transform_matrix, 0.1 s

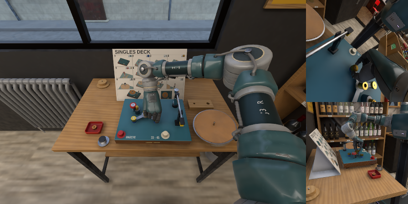R 464 -127 882, 0 0 -100, -99 12 0, 13, tips 16 27 124, 15 67 126, 6 45 63, -10 43 56, -22 42 51. Base. Camera 132 -25 1343, 68 -18 -71, -26 -97 0
matrix: -0.116 -0.993 0.000 0.464 -0.993 0.116 -0.002 -0.127 0.002 0.000 -1.000 0.882; gripper: 0.013; thumb: 0.016 0.027 0.124; index: 0.015 0.067 0.126; middle: 0.006 0.045 0.063; ring: -0.010 0.043 0.056; little: -0.022 0.042 0.051
base: 0.000 0.000 0.000

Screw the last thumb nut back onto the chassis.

matrix: 0.333 -0.943 0.000 0.463 -0.943 -0.333 -0.005 -0.127 0.005 0.002 -1.000 0.882; gripper: 0.018; thumb: 0.016 0.024 0.124; index: 0.016 0.070 0.126; ring: -0.010 0.042 0.056; little: -0.021 0.041 0.052
